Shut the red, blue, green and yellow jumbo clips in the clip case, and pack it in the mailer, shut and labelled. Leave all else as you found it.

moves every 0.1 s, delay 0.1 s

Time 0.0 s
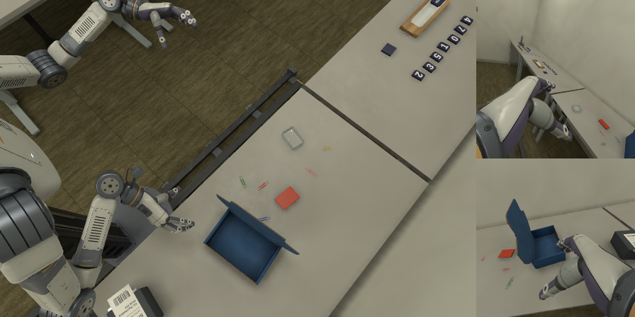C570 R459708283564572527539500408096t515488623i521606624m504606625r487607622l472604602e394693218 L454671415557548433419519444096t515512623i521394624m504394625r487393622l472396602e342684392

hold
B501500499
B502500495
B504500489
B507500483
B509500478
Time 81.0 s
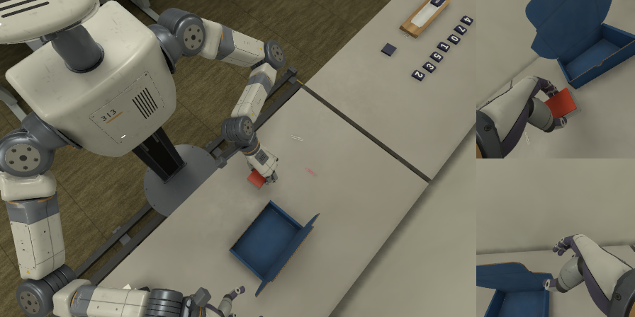C570 R509690219560571536552500415064t515507624i524586625m506586625r490540566l479539559e387680228 L520721313500600500421500561049t515485625i524421625m506421626r490457556l478459551e526691406

hold
hold
L500500491500504500500
L501501483500509500500
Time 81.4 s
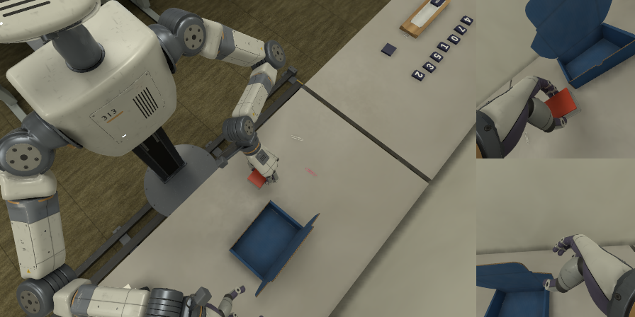C570 R509690219560571536552500414064t515507624i524586625m506586625r490540566l479539559e387680228 L520721312500600500422500563049t515485625i524421625m506421626r490457556l478459551e526691406

L502502474500514500500
L502502468500516500500
L502501465500518500500
L502501464499518500500
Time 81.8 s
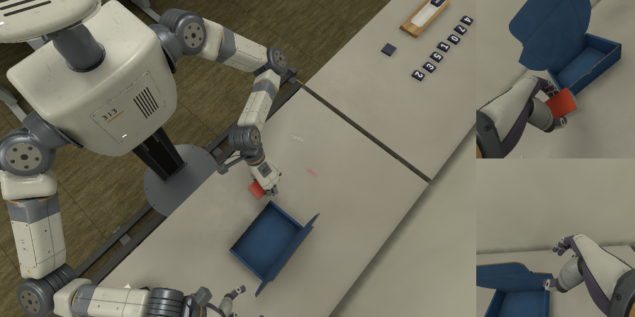C570 R509690219560571536552500414064t515507624i524586625m506586625r490540566l479539559e387680228 L521722302500600501435499576049t515485625i524421625m506421626r490457556l478459551e528691400

L502501464499518500500
L502502465499518500500
L502502465500518500500
L502502465500518500500
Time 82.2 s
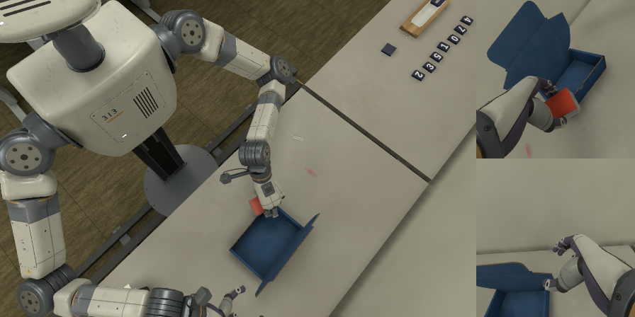C570 R509690219560571536552500414064t515507624i524586625m506586625r490540566l479539559e387680228 L522723287500600500457500590049t515485625i524421625m506421626r490457556l478459551e530690390

L502501465499518500500
L502501465499518500500
L502501465499518500500
L501501465500518500500
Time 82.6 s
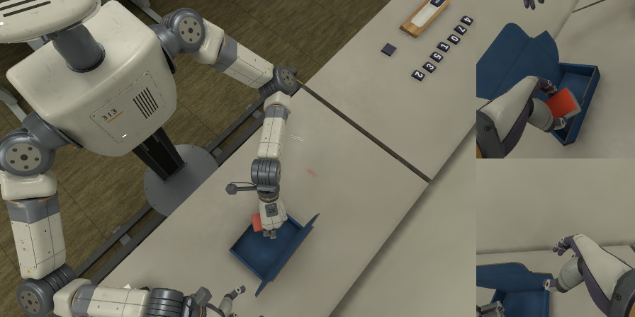C570 R509690219560571536552500414064t515507624i524586625m506586625r490540566l479539559e387680228 L523724273500600500481500598049t515485625i524421625m506421626r490457556l478459551e532688379

L502501472500514500500
L501501479499511500500
L501501490
hold
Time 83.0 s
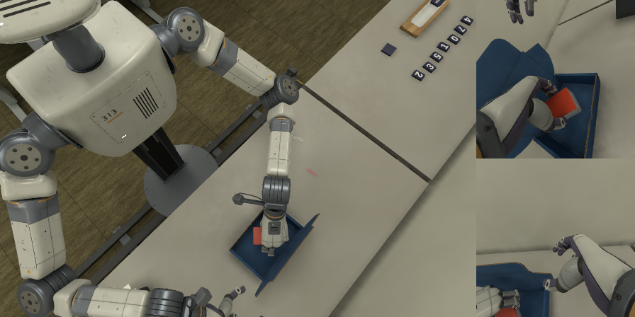C570 R509690219560571536552500414064t515507624i524586625m506586625r490540566l479539559e387680228 L523724262500600500500500600049t515485625i524421625m506421626r490457556l478459551e533686369

hold
hold
L500500500
L499506500
L499516500
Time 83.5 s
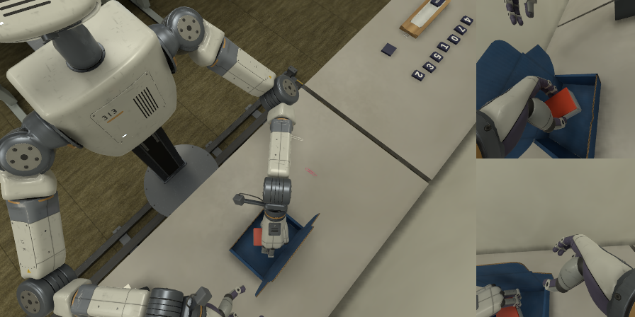C570 R509690219560571536552500414064t515507624i524586625m506586625r490540566l479539559e387680228 L524724262500600499500501600049t515485625i524421625m506421626r490457556l478459551e533686368

L499527501
L500535500e494508502
L499535500e494508501
L500528500e494507500
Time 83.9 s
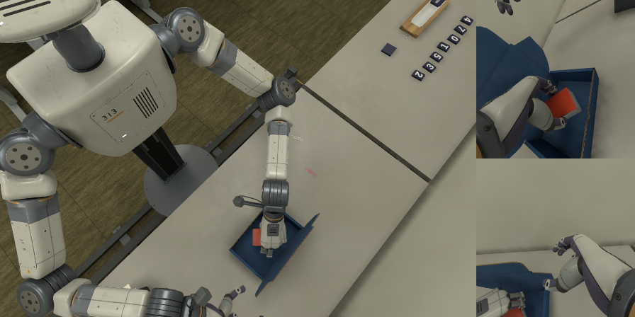C570 R509690219560571536552500414064t515507624i524586625m506586625r490540566l479539559e387680228 L523736262500600500500500600049t515485625i524421625m506421626r490457556l478459551e531689369

L500518500e495506500
L500511500
L500505500
hold
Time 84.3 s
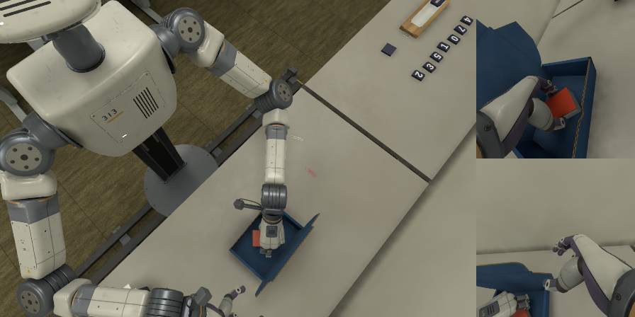C570 R509690219560571536552500414064t515507624i524586625m506586625r490540566l479539559e387680228 L523742262500600500500500600049t515485625i524421625m506421626r490457556l478459551e529691369

hold
L500500500
hold
R500503501 Lt500486498i499507499m500506499
R498519502500501500500 L500499500t500495500i500502500m500502500
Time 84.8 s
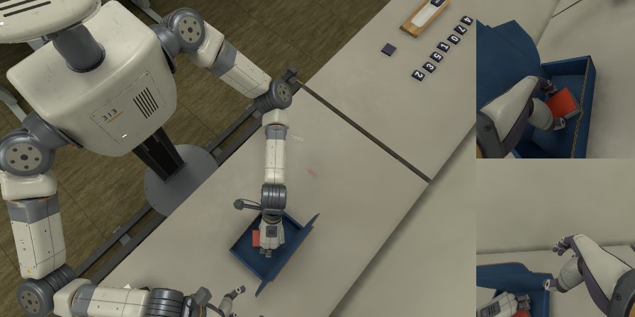C570 R509690219560571536552500414064t515507624i524586625m506586625r490540566l479539559e387680228 L523743262500600499500501600049t515485625i524421625m506421626r490457556l478459551e529691369

R495535504500503500500 L500497500t500501500i500499500m500499500
R495530504 L500493500t500503500i500497500m500497500
R498512502 L500489500t500505500i500495500m500495500
R500501500500500499500 L500480500t500507500i500493500m500493500r500502504l500501504
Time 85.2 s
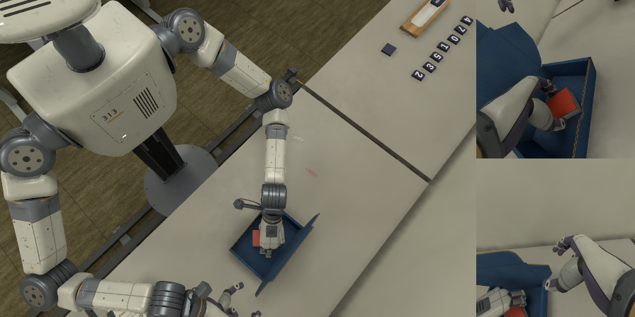C570 R508700220561571535550500413064t515507624i524586625m506586625r490540566l479539559e385684231 L523741262500600499500501600054t515488625i523419626m507418626r490457556l478459551e529691369

L501472502t500505500i500496500m500496500r500501504l500501503
R500500500 L506468511499497502500t500502500r500502507l501502505
L511468521497492505500l500500503
L517471531495487508500r500500503l500500503
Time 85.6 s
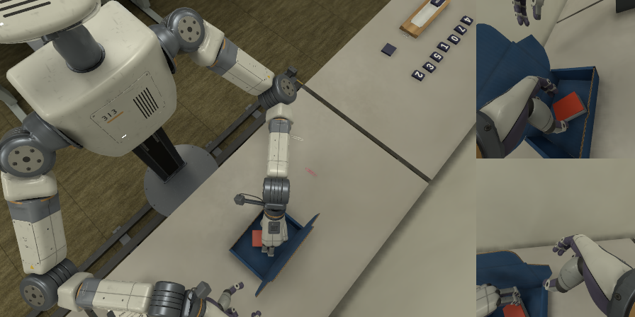C570 R508700220562571535550500413064t515507624i524586625m506586625r490540566l479539559e384685231 L525730265499600498497502600065t515493625i524414626m507413626r490459562l478460555e532688370

L520472538494485509500r500500502l500500502
L521474540494484510500r500500502
L521473540494484510500l501500501
L521474539494484510500r500500501l501500501
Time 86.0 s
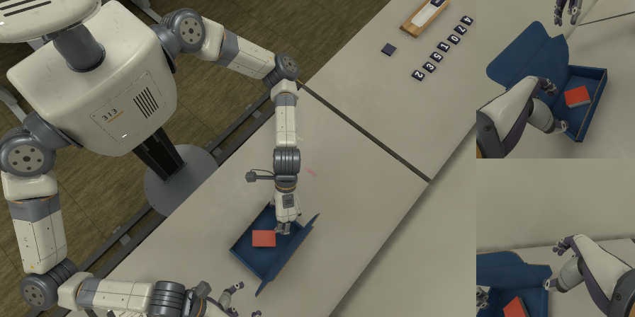C570 R508700220562571535550500413064t515507624i524586625m506586625r490540566l479539559e384685231 L532719280487598488475508596065t515493625i524414626m507413626r490459565l478460558e535685388

L522474540494484510500
L521475538494485510500l500501501
L522476534493484510500
L521481522493484509500
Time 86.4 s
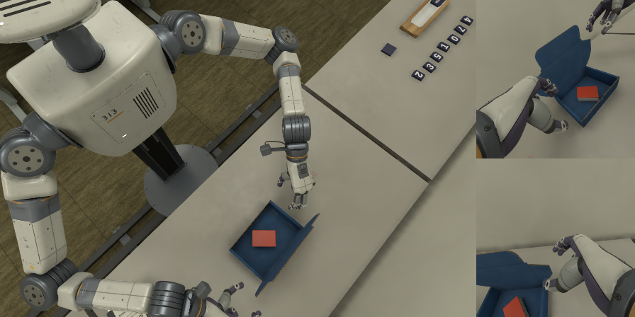C570 R508700220562571535550500413064t515507624i524586625m506586625r490540566l479539559e384685231 L540708295478594475453512588065t515493625i524414626m507413626r490459566l479461559e535678408

L520486510494484510500
L519491499494485510500
L519495494494484510500
L518498489494484509500e497510493
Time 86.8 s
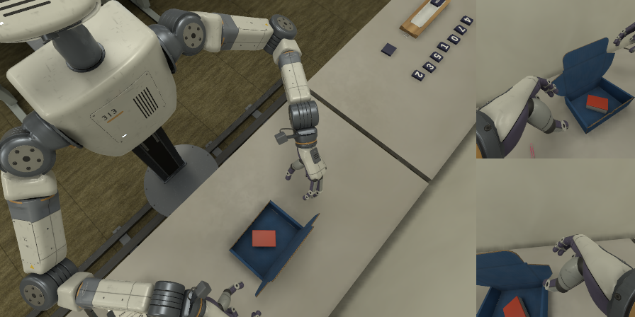C570 R508700220562571535550500413064t515507624i524586625m506586625r490540566l479539559e384685231 L548702298473588461433512574065t515493625i524414626m507413626r490459566l479461559e533675417

L518498486494484509500
L518498484493484509500
L518499484493484510500
L518499484494484509500
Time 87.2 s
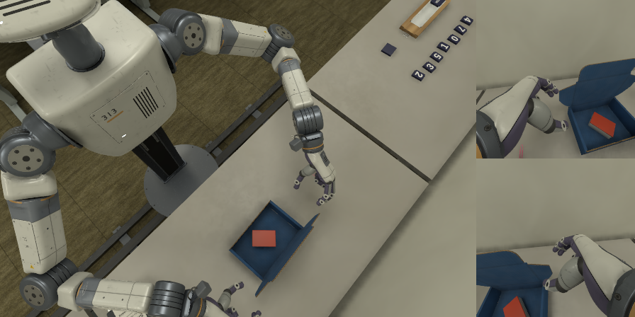C570 R508700220562571535550500413064t515507624i524586625m506586625r490540566l479539559e384684231 L555701292472580447417508555065t515493625i524414626m507413626r490459566l479461559e532680412

L517498484494484509500
L515498486495487507500
L511499490496490505500
L505500495498495503500
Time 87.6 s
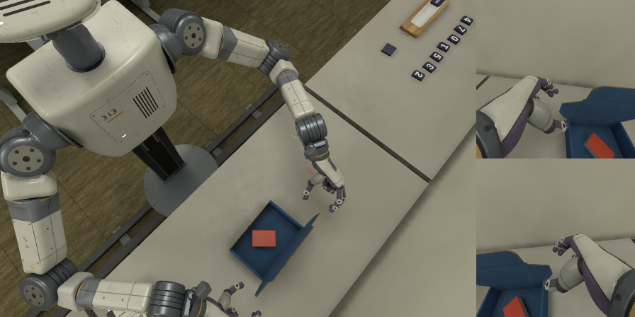C570 R508700220562571535550500413064t515507624i524586625m506586625r490540566l479539559e384684231 L562700286475572436407501538065t515493625i524414626m507413626r490459566l479461559e529687405

hold
L500500500
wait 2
R504505502t500505500i500494500m500495500 L498505495t500497500i500504500m500505500
R509511505 L496510490
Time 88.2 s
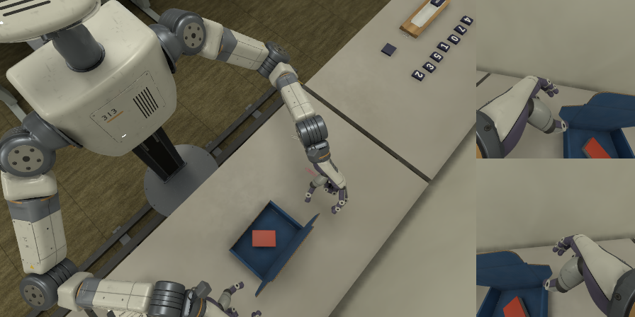C570 R508700220562571535550500413063t515507624i524586625m506586625r490540566l479539559e385685232 L563700285475571434406500535064t515493625i524414626m507414626r490459566l479461559e529689402

R514516507t500505500i500494500m500495500 L494516485t500497500i500505500m500505500
R516518508t500504500i500495500m500495500 L494518484t500497500i500505500m500506500
R515516508t500504500i500495500m500495500 L494516485t500497500i500505500m500506500
R511512507t500504500i500495500m500495500 L495512489t500497500i500505500m500506500
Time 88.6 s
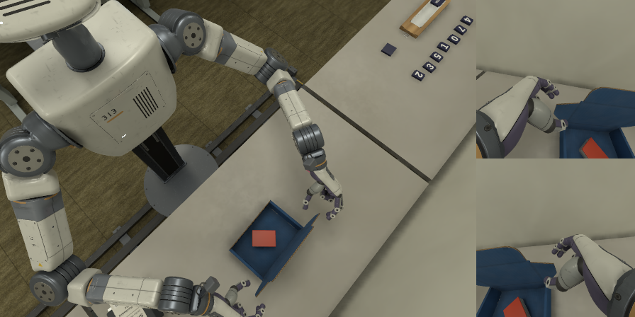C570 R512706222561571535550500413051t515513624i524579625m506580625r490540566l479539559e389688234 L561706280475571434406500535055t515490625i523420626m507420626r490459566l479461559e527692398

R507508504t500504500i500496500m500495500 L497508492t500496500i500505500m500506500
R505506503t500504500i500496500m500495500 L498506495i500505500m500506500
Rt500504500i500496500m500495500 L499503497t500496500i500506500m500506500
Rt500504500i500496500m500495500 Lt500495500i500506500m500507500
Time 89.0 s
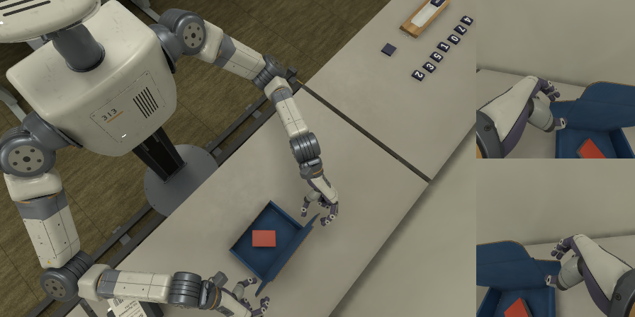C570 R516709224562571535550500413040t515518624i524573625m506573625r490540566l479539559e392690236 L559709276475571434406500535044t515486625i523426626m506428626r490459566l479461559e526694395

Rt500504500i500496500m500495500 Lt500495500i500506500m500506500
Rt500504500i500496500m500495500 Lt500494500i500506500m500507500
Rt500505500i500496500m500495500 Lt500494500i500506500m500507500
Rt500505500i500496500m500495500 Lt500494500i500506500m500507500
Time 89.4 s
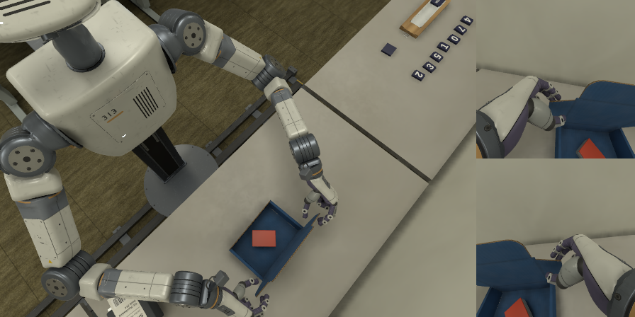C570 R516710225562571535550500413028t515523624i524567625m506566625r490540566l479539559e392690236 L559710276475571434406500535028t515479625i524435626m506438626r490459566l479461559e525695395

Rt500505500i500496500m500495500 Lt500493500i500506500m500507499
Rt500505500i500496500m500495500 Lt500493500i500506500m500507499
Rt499505500i500496500m500495500 Lt500493499i500506499m500507499
Rt499505500i500496500m500495500 Lt500493500i500506500
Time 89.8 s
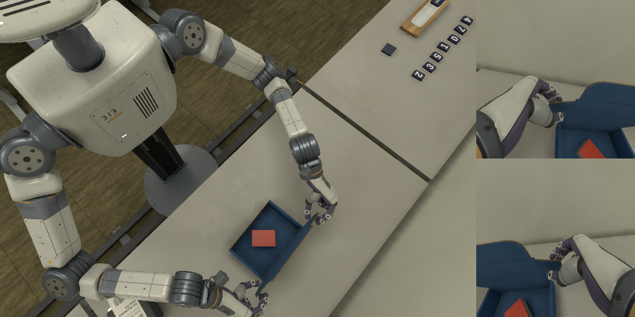C570 R516710225562571535550500413018t516529625i524563625m506560625r490540566l479539559e392690236 L559710276475571434406500535014t515472625i524441626m507445626r490459566l479461559e525695395

Rt500505500i500496500m500495500 Lt500494500i500505500
R500501500t500505500i500496500m500495500 Lt500499500
Rt500505500i500496500m500495500 Lt500496498i499501499m499503498
Rt500505500i500495500m500499500 Lt501492497i499502498m499506497r500500497l500499498
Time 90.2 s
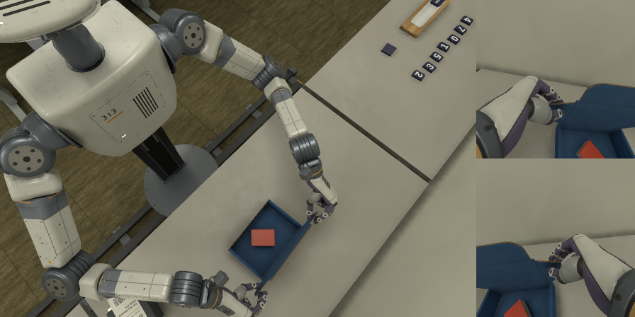C570 R516710225562571535550500413006t515535625i524558625m506555626r490540566l479539559e392690236 L559710276475571434406500535004t515467625i524448626m507448626r490459566l479461559e525695395

Rt500500499i500495500 Lt501489496i499503498m499507497l501500497
Rt500502499m500498499 Lr500500497l501499497
Rt500506498i499500499m500494498 L500500500500499500500t501490497r500500497l501499498
R500500500t501511497i499499498m500493497r500500497l500500498 Lm499508496l500500498
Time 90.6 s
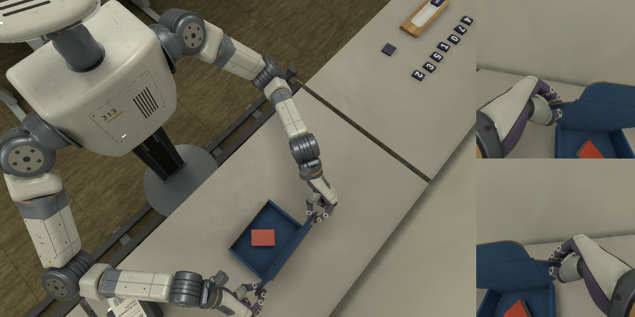C570 R516710225562571535550500413002t515536624i524552625m506555626r490540566l479539559e392690236 L559710276475571434406500535000t515465624i522450624m506449626r490460563l479461557e525695395

Rt501513496i499498498m499492496 Lr500500497l500500498
Rr500500497l501500497 Ll500500498
R500500500500501500500r500500497 L500500500500499500500r500499497l500499498
R499500501500505500500l501501498 L499500501500495500500
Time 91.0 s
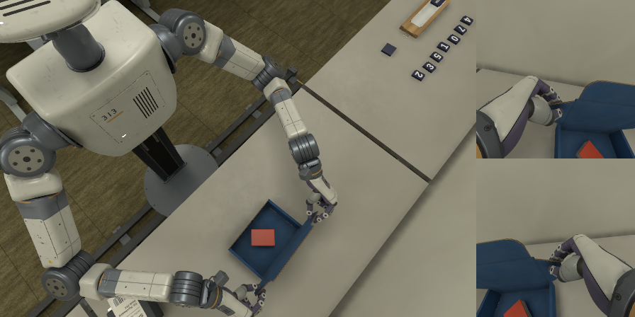C570 R516710225562571535550500413000t515538624i523552624m506554626r490540563l479539557e392690236 L559710276476571434406500534000t515465624i522450624m505449625r491460559l479460554e525695394

R497500503500510500500r500500497l500500498 L497500502500490500500
R496500505500516500500e504514513 L494500503500485500500i500502499r499499498l500499498
R495500506500519500500r500501497l500500498e507517517 L493500504500481500500
R496500506500520500500 L493500504500479500500e479519486
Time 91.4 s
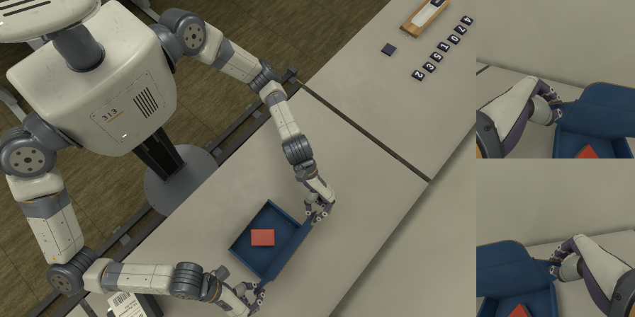C570 R516710225565571527538500408000t515538624i523552624m506554626r490540560l479540554e393694239 L558710276484571431403500523000t515465624i523451623m505449626r490458557l478459552e521699393

R497500507501521500500 L493501502500479500500
R497500508501521500500m500490495r500501498l500501498 L492501501500479500500
R497501509500521500500 L491501501500479500500
R498501511500520500500t504510497r500501499l500501499 L488501501500480500500
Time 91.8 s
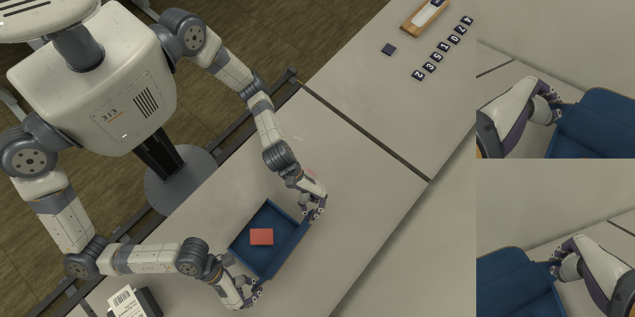C570 R514710227571570508511500401000t513539624i523552624m506556627r490541557l479540552e398701248 L557710277505571429400501494000t514465624i523451623m505447626r490458556l478458551e512706386

R499501513500519501500e522510521 L486501500500481501500e480510476
R501501515500514501500r499502499l500501500e518506516 L485501498500487501500e485507480
R503501516500508500500 L485501495501492501500t504493498m500511494r500499500
R504501516t504508498i499496499m498487494 L486501494m500512493
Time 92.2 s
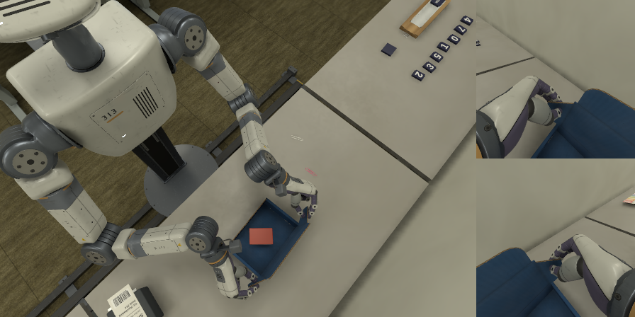C570 R512710230570571489485500401000t514540623i523552624m508556627r490542556l478541551e405706256 L553709278522570433405500469000t513463623i523450624m505447627r490458556l478458551e504711378

R506501515 L486501492500500500500
R507501514 L487501491i499505499m499509496
R508502513i499494498m499492496 L488502490t501493498i498506498m499506497
R505504513500499500500i499494498m499495497 L488503492500501500500
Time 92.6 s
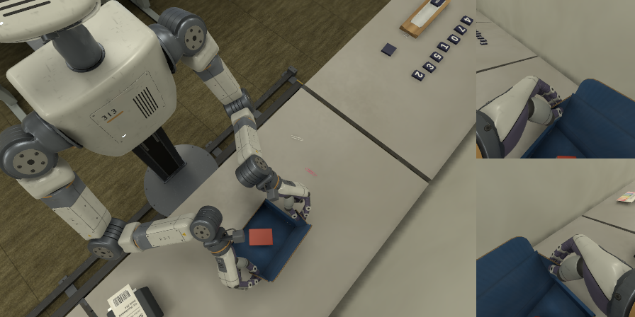C570 R514710235570570487481500402000t516539624i523554625m507551625r490543556l478542551e408707260 L548710277525571434406501465000t516464624i524448625m506451624r490457556l478458551e501712374

R501506515499499499500 L485506496499501499500
R495510518499498498500 L482510502498501498500
R491514519498497497500t498509497 L480515507497501497500t498493498i499508497e489506519
R489519518497497496500 L480519509497501497500
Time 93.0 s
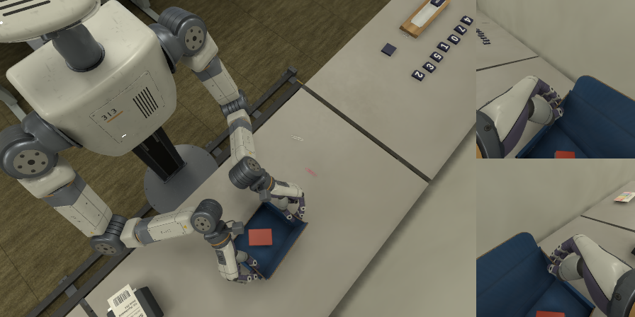C570 R511711240571568483480497402001t519539624i524558626m506553626r490543556l478542551e404710263 L543711278529568433407503463002t517464624i523445626m506450625r490457556l478458551e497714377

R490521516497498496500e478507506 L482521508497501497500
R491523515498498497500 L484523507497500497500
R492525513498498497500t496508497m499495497 L486526506497499497500
R493527512497498497500 L487527506497498498500t498493498i498510496m500505498
